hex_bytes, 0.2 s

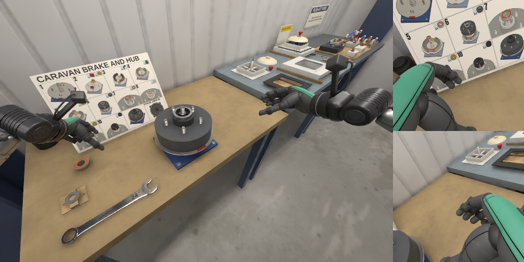R 220 275 411, -75 58 31, 39 1 92, 75, tips 15 2 125, 21 91 125, 4 92 126, -12 92 122, -28 93 108. L -337 373 350, 28 94 20, 66 -3 -75, 75, tips 15 -2 124, 24 -92 125, 6 -92 125, -10 -40 66, -21 -39 60. Base. Head 0 36. Camera 484, 0 69 72, 100 0 0

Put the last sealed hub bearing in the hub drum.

80080080080080080039380080080080080080080080080080080080080080080068377484280468B91C384800800800800800800800800800800800800800800800800800800800800
